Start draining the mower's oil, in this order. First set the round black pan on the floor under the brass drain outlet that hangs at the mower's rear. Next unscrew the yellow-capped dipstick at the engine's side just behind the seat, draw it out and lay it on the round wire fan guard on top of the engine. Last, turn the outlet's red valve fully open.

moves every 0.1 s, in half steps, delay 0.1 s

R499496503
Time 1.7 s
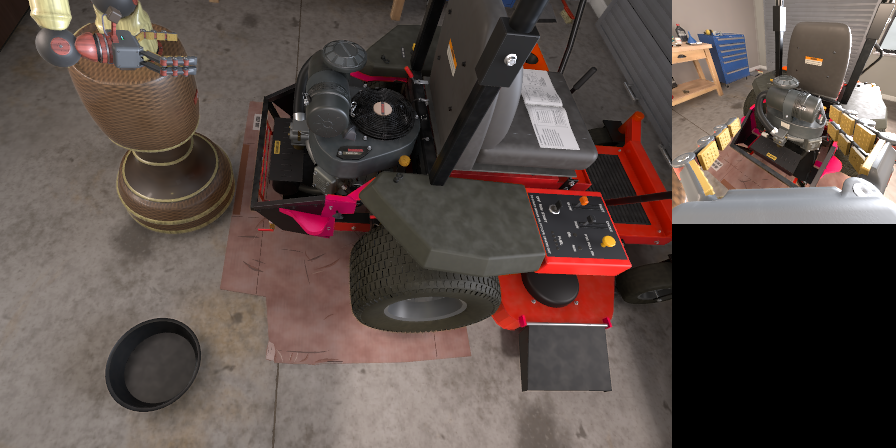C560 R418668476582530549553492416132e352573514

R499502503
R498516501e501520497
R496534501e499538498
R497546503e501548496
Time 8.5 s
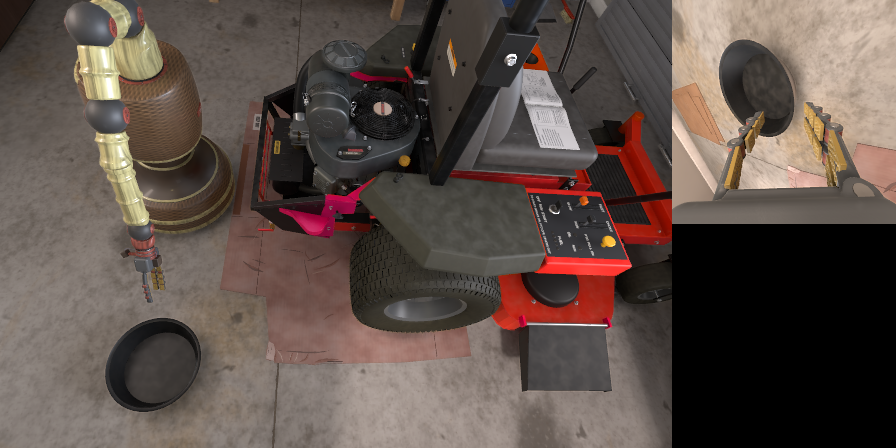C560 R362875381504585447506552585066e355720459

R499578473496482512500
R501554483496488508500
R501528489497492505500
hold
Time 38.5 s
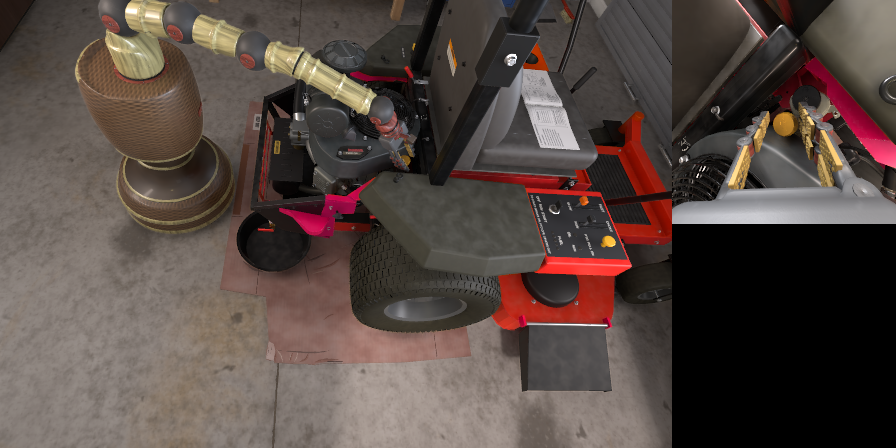C560 R591763481553585505449537422048e455687509

R492494503
hold
hold
hold
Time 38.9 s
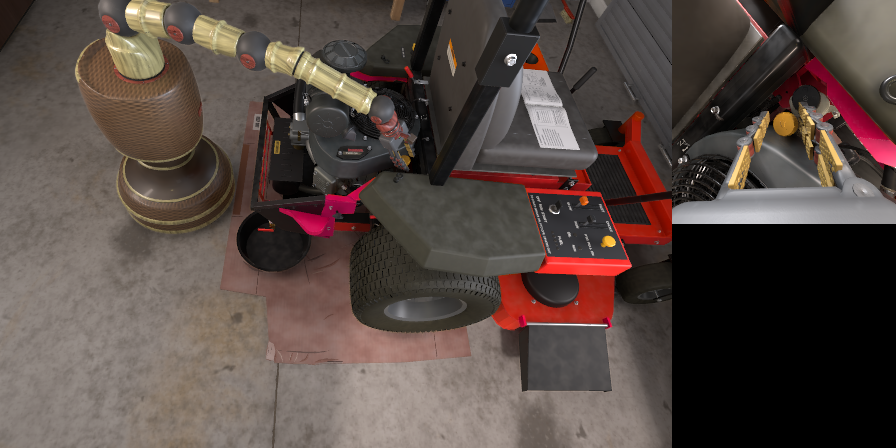C560 R591763480553585505449536422049e455687509

R489498499523538501500
R485500494544572504480
R486500496541566503500
R489500499523538501500
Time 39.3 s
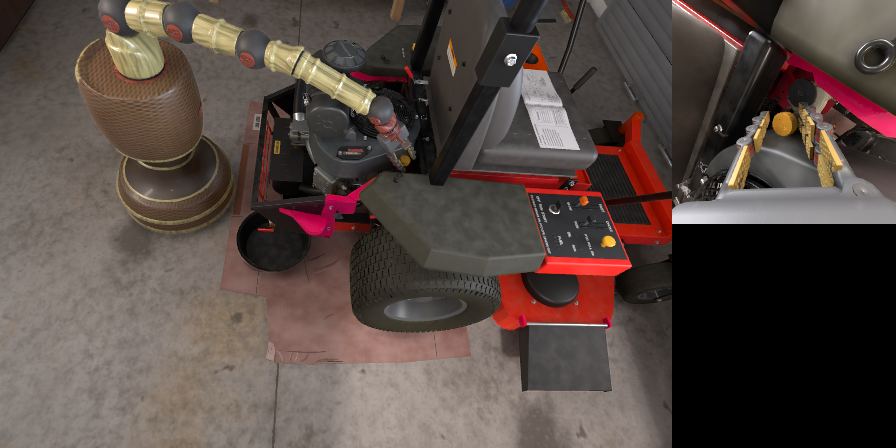C560 R590764479553585505425549455049e455685508

R492498503511516501500
R495494504500502500500
R496494506487480498500
R498492507474458498500
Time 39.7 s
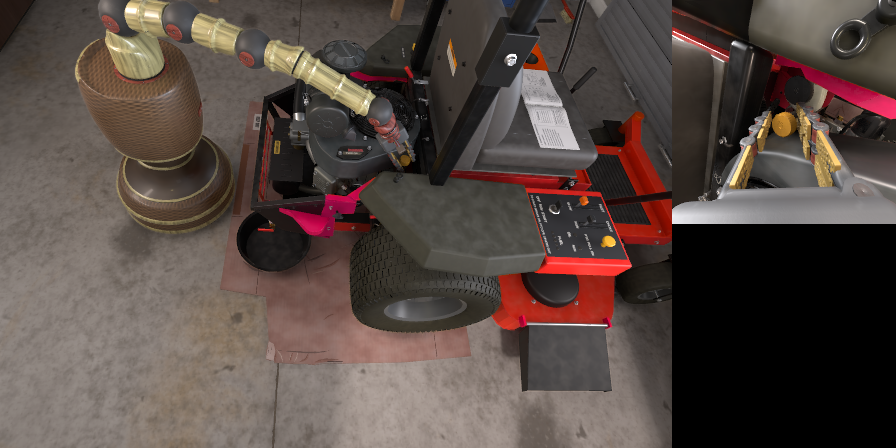C560 R590764479553585505425550457041e455684508

R499492509463442498500
R499492509461438498507
R497492509470456499500
R494494508484480501500
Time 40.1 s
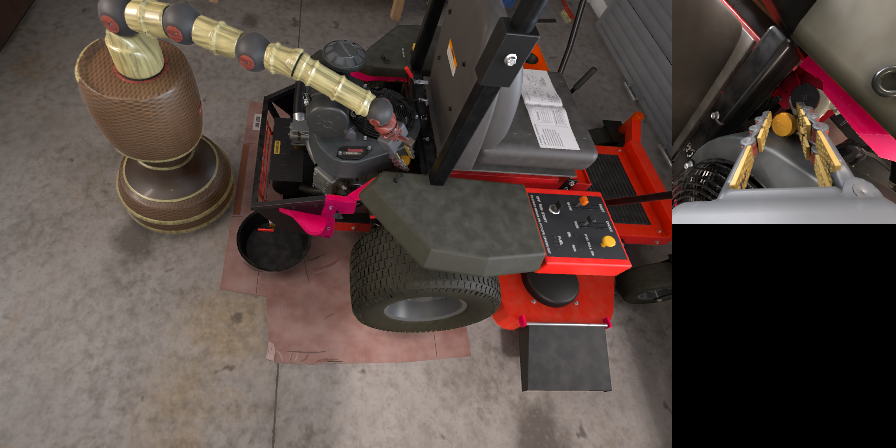C560 R591763480554584507449539423041e455688508

R494494506
R491496503499506503500
R487496498522540503500
R484498497544574504480
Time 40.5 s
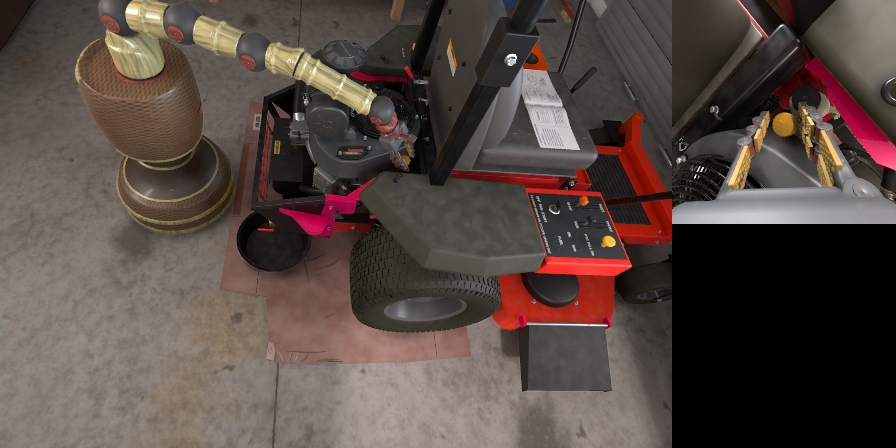C560 R591764480553585505442540429048e455686509

R486498496541568503500
R490498501526540502500
R492496503511516501500
R493496504500502500500
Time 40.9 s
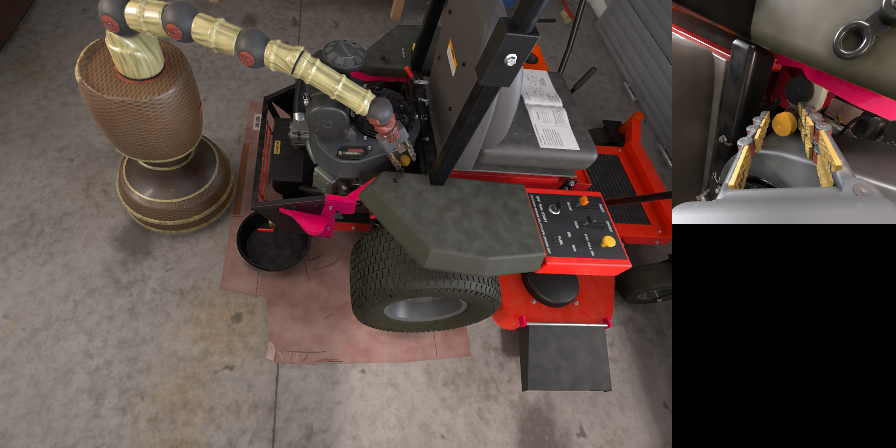C560 R590764479553585505422551462042e455684508

R495494504487480498500
R498492507474458498500
R500490506463442498500
R499490509459438497510
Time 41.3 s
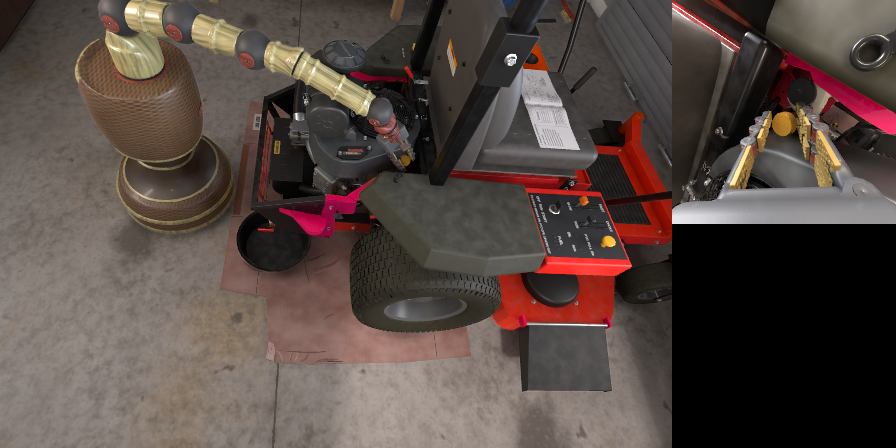C560 R590764480553584507437545437041e455687508

R496492508468458500507
R496494506482480502500
hold
R493496504499506503500
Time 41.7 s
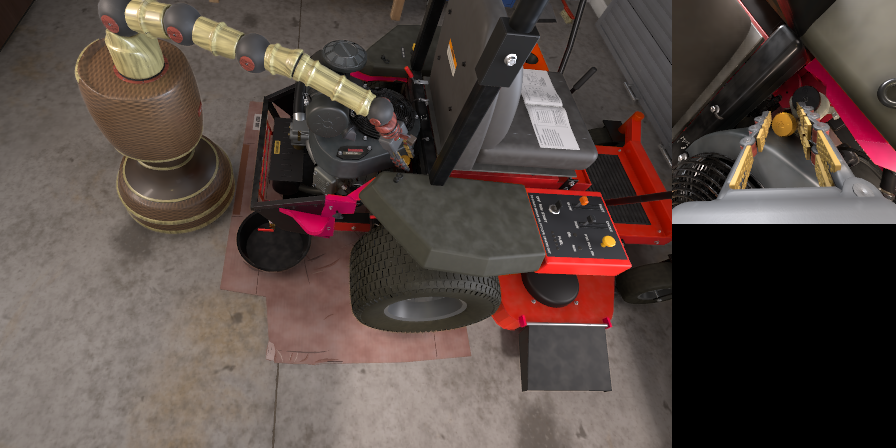C560 R591763480553584506451536420047e455689508

R486498503522542503500
R484496497544574504480
R484496497541566503500
R489498499524540502500
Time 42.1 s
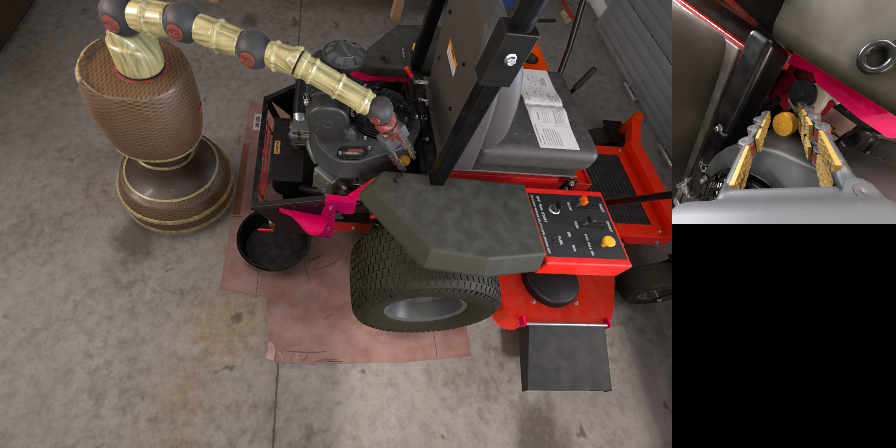C560 R590764479553585505426549454041e455685508

R491498503511518501500
R493496504502502499500
R496494506489480497500
R498492507476458498500
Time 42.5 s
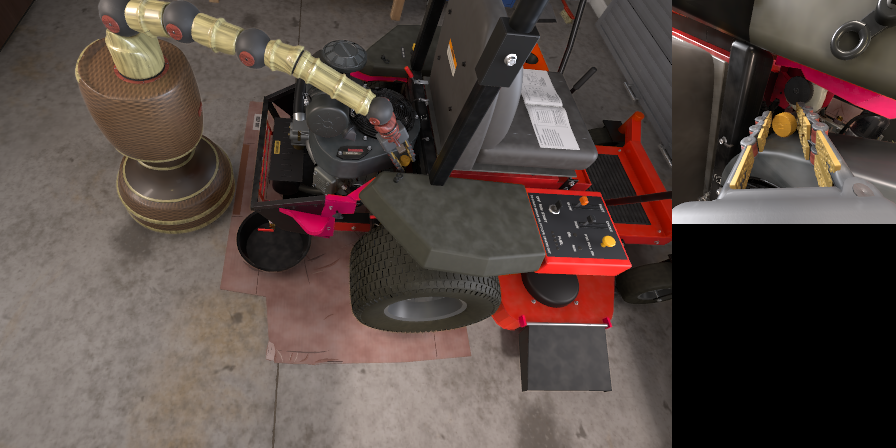C560 R590764479553585505424549458041e455685508

R499492509463440496500
R499492511459438497510
R497492509466456501508
R494494508480478503500
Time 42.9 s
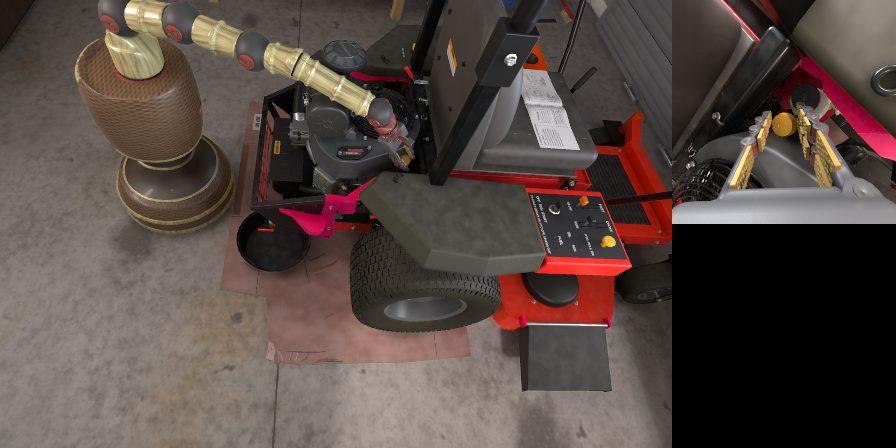C560 R591763480554584507449539423041e455688508

hold
R493496504497504503500
R490498501520540504500
R484498497544574504480
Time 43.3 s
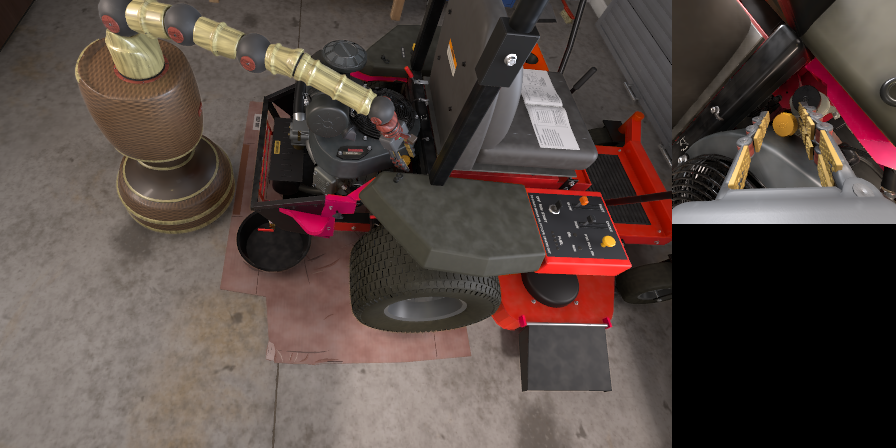C560 R591764480553585505442540429049e455688509

R484496497541566503500
R487496500524540502500
R492494503509518501500
R492494503502502499500
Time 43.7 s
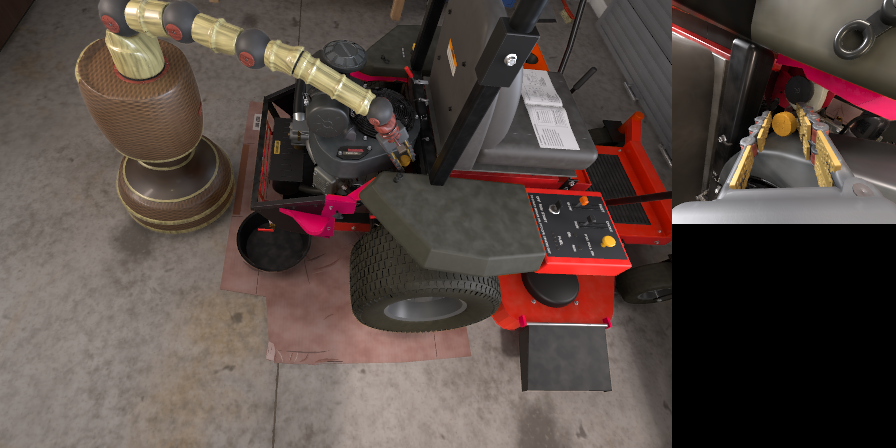C560 R590764479552585505422550462041e455685508

R495492504487480498500
R497490505473458496500
R499490509463442496500
R499490509460440499510
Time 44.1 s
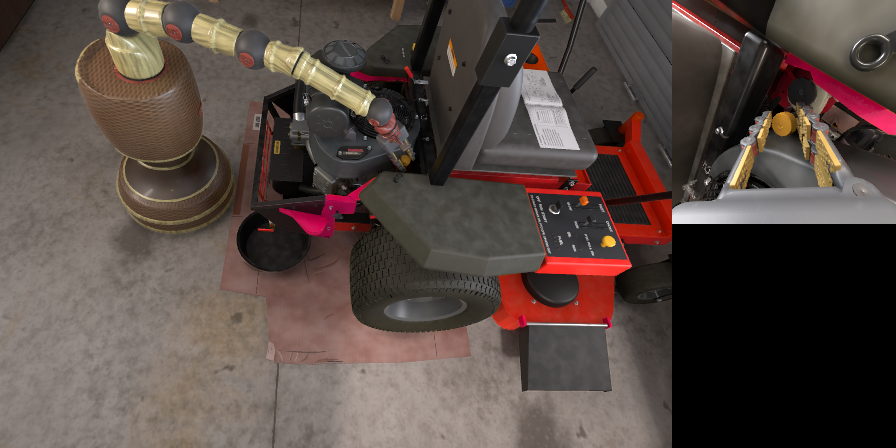C560 R590764480554584506437546438041e454685508

R496490508468456500507
R496492506482478502500
hold
hold
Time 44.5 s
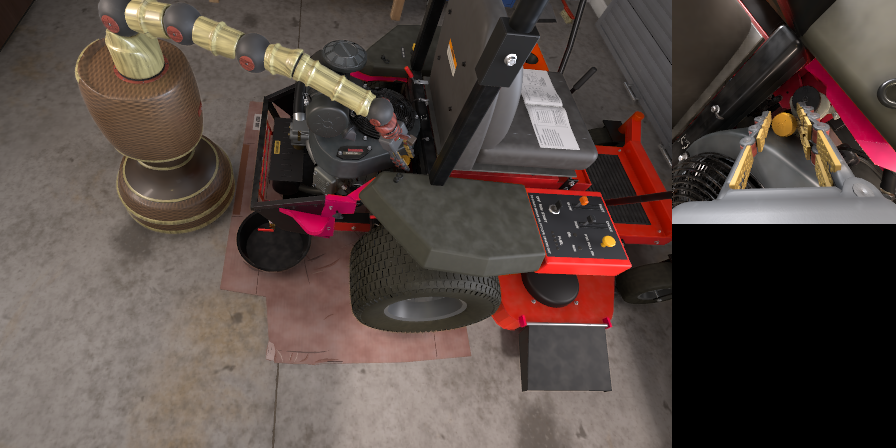C560 R591763480553584506451536421048e455689508

R489496506
hold
hold
hold
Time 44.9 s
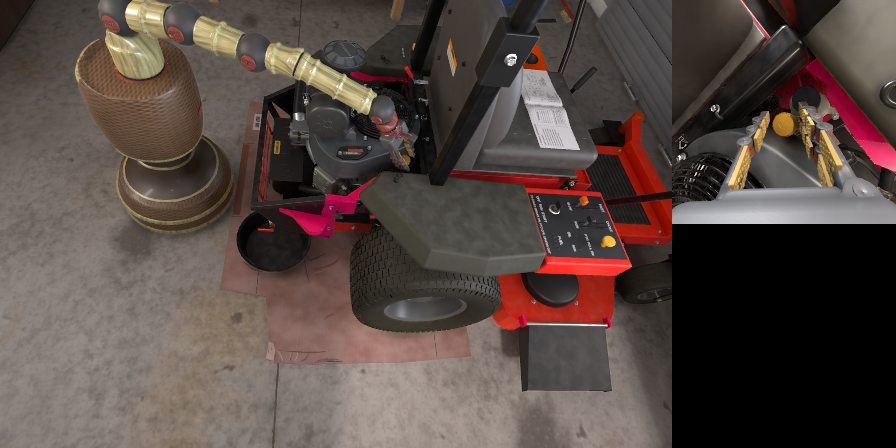C560 R591763480553585505451535420048e455688509

R489498499524542502500
R486500496547578503480
R484500497543570502500
R487496500523540501500
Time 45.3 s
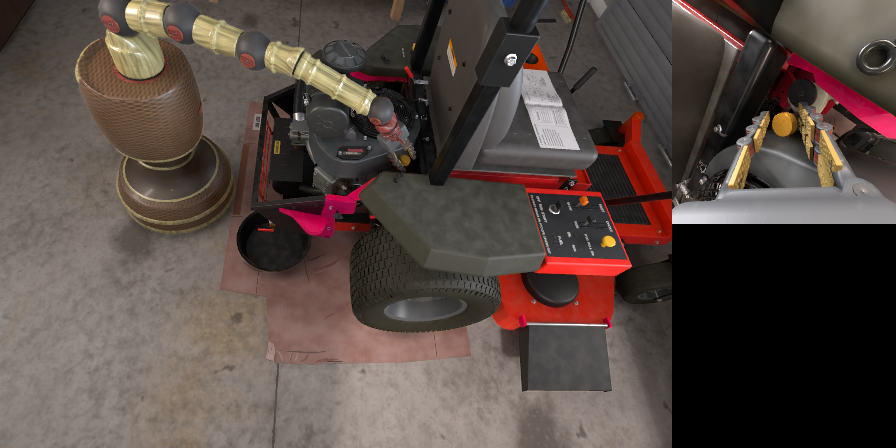C560 R590764479553585505425549455048e455685508

R492494503511516501500
R495494504500502500500
R496496506487480500500
R498494507474458498500
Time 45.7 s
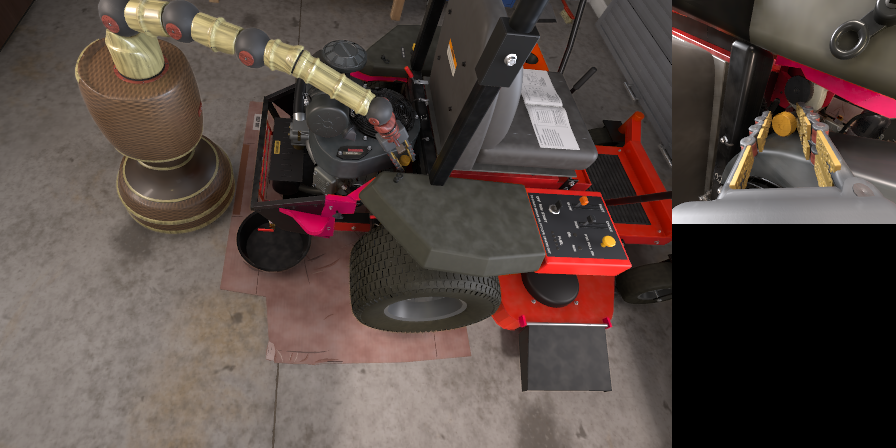C560 R590763479553585505425550457041e455684508

R499494509463442498500
R499492511460438499510
R499494509469456502507
R496496508482478502500
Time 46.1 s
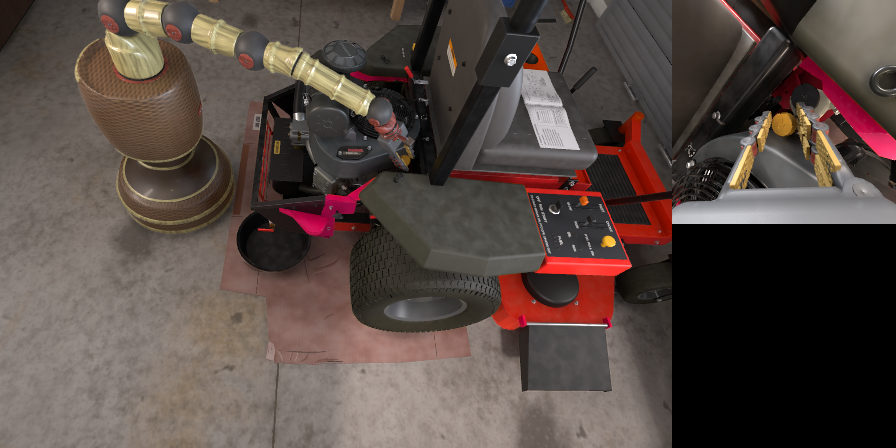C560 R591763480554584507449539423041e455688508

hold
R493498504497504503500
R490498501521540506500
R484496497544574504480
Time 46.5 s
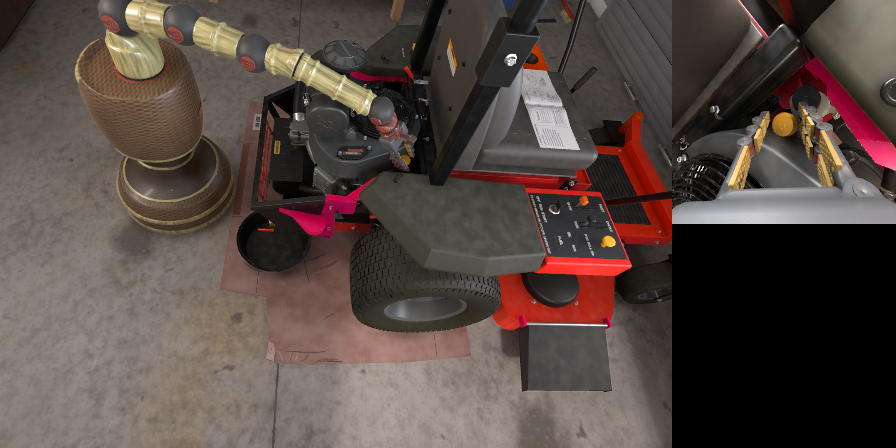C560 R591763480553585505442540429048e455688508

R484496497539568504500
R487496500524540502500
R491494503511518501500
R491494505502502499500
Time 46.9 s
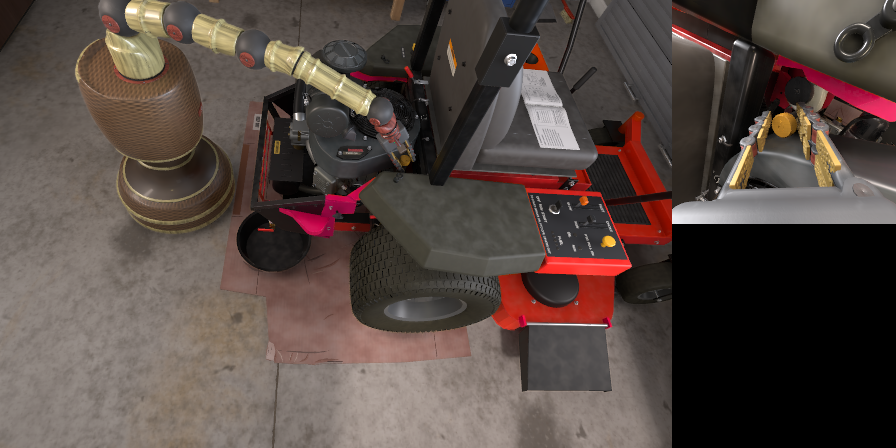C560 R590764479552585504422550462041e455684508

R494492508489478497500
R497490509476456498500
R499490509463442496500
R498490507461438496510
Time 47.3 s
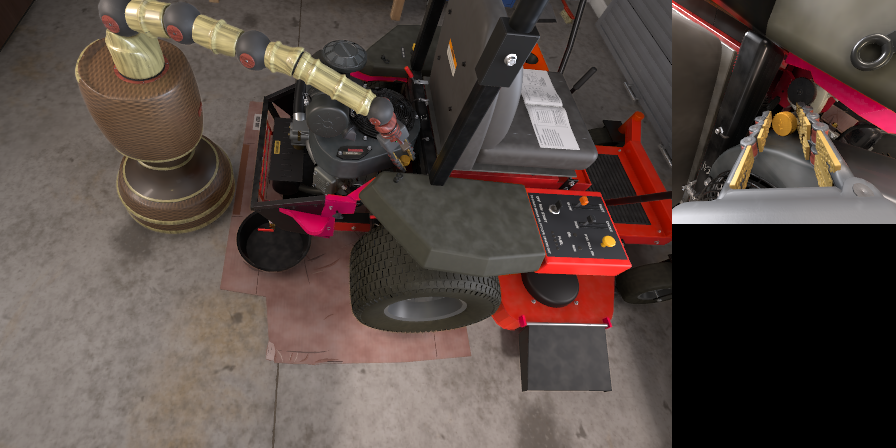C560 R590763480553584506436545437041e455686508

R498492507468456500508
R496494506482478502500
hold
R491498505499506503500
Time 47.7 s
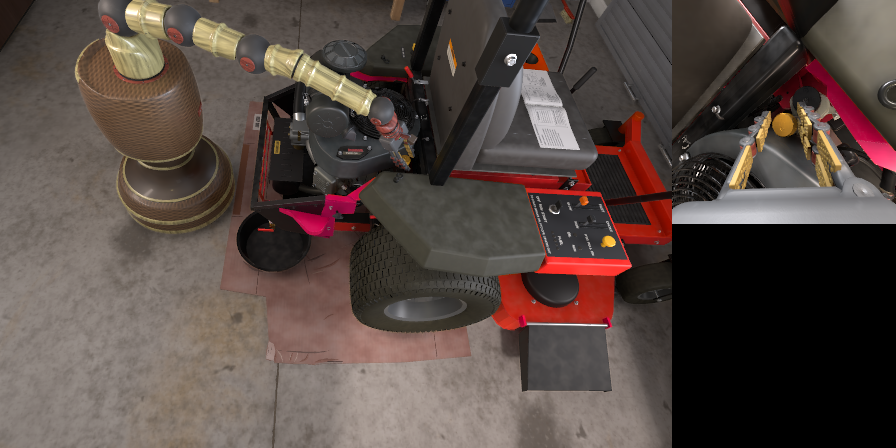C560 R591763480553585506451536420049e455689508

R487496500522542503500
R484496497543574502479
R484498497541566503500
R487498500524540502500
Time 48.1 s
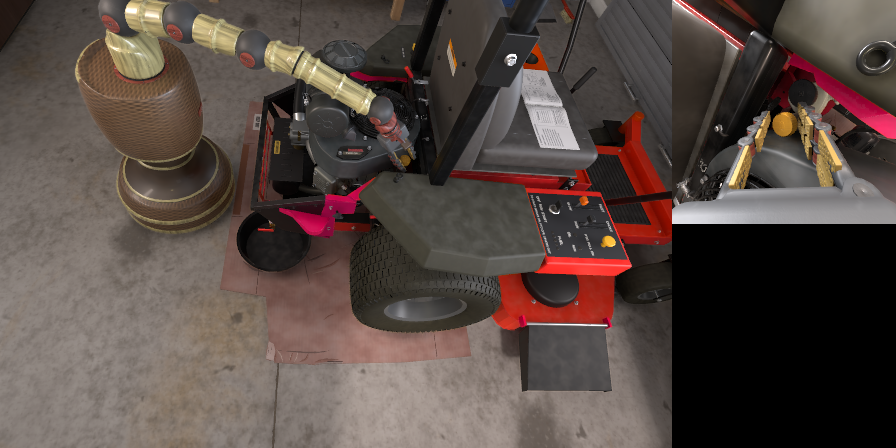C560 R590764479553585505426549454042e455685508

R492496501511518501500
R494494502502502499500
R495494504487480498500
R497492505473458496500
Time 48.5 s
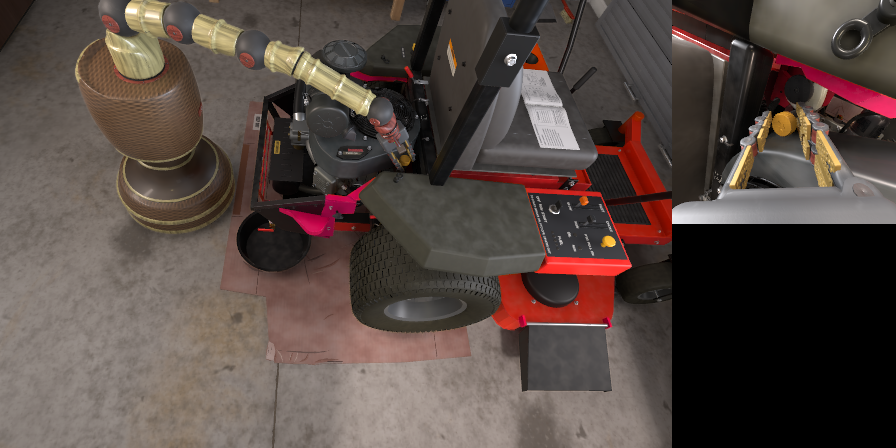C560 R590764479552585506424549457041e455685508

R498490507461442496500
R499490509457440498510
R499492509466456501507
R496494508482478502500
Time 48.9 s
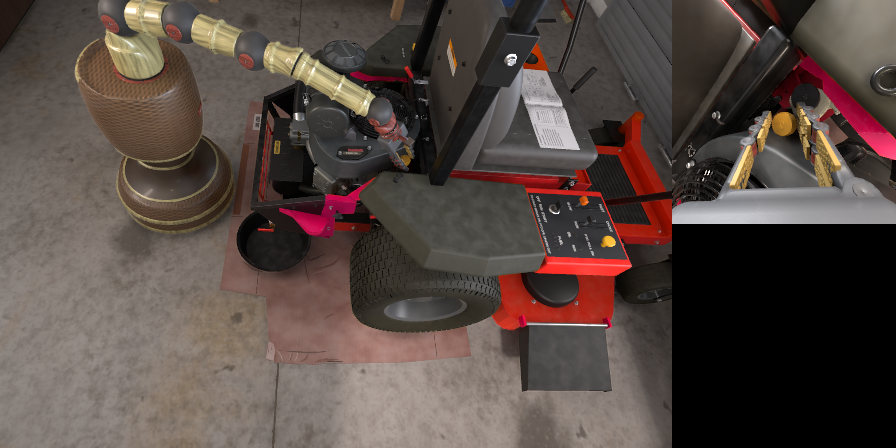C560 R591763480554584507449539423041e455688508

hold
R493496504497506503500
R490498501520540504500
R484498497542574505480
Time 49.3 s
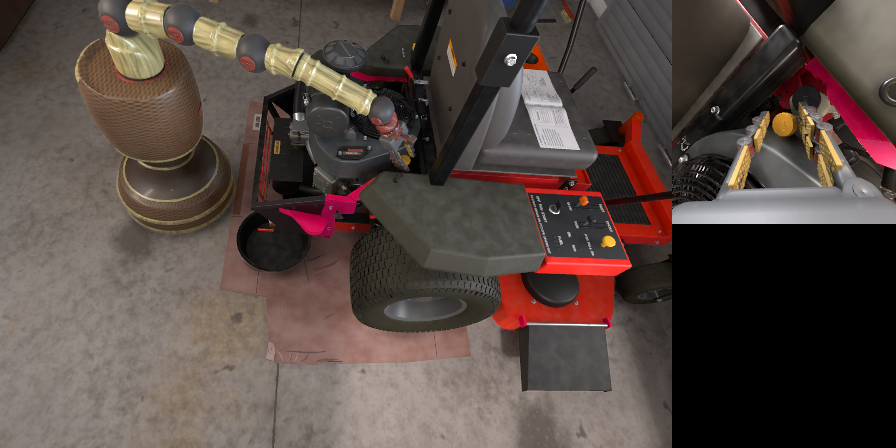C560 R591763480553585506442541429049e455687508

R484496497539566504500
R490496501524540502500
R492496503511518501500
R492494503502502499500
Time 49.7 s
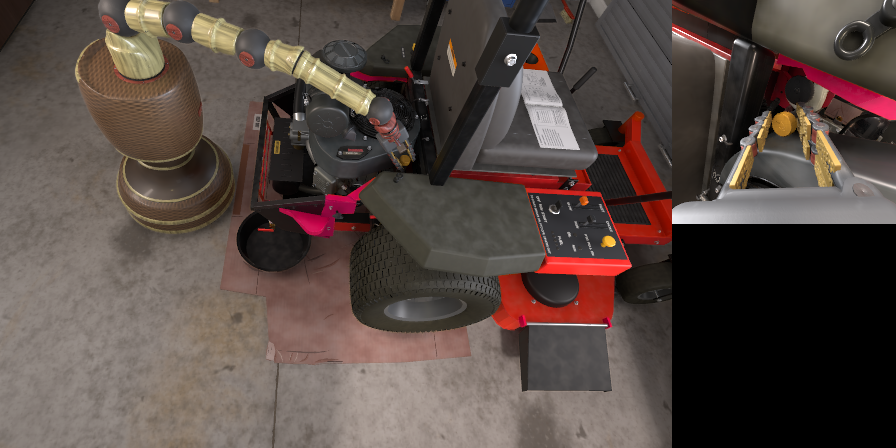C560 R590764479552585505422550462041e455685508

R495494504487480498500
R497492505473458496500
R499490509463442496500
R499490509460440499510
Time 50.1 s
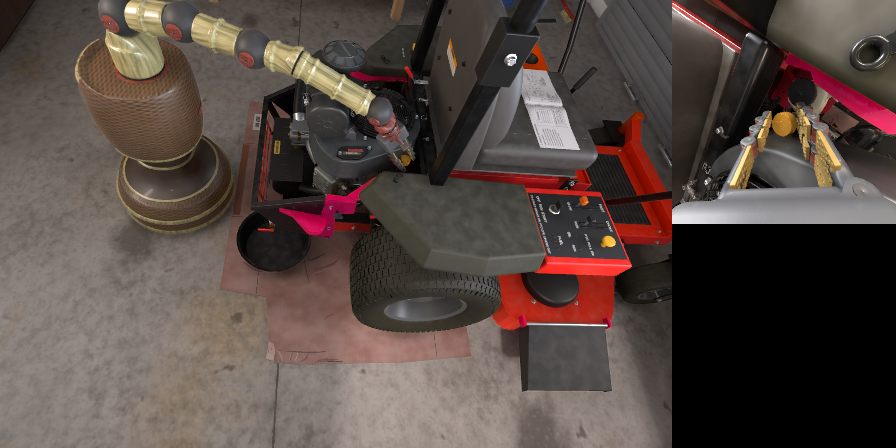C560 R590763480554584506437545437041e454685508

R496492508469456502507
R496494508482478502500
hold
hold
